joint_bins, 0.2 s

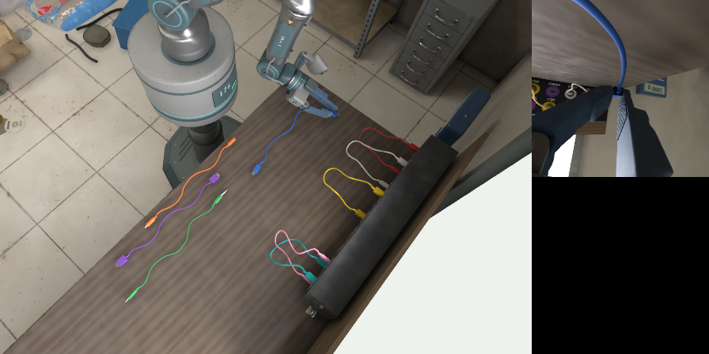R joints -10 50 144 1 -75 10, 525 79 57, 86 12 -49, -6 99 14, 13. Torso joints 258. Base. Camera 658 -609 1067, -18 34 -92, 87 50 1

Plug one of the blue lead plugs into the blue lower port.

97 123 106 190 156 131 0 128 128 128 128
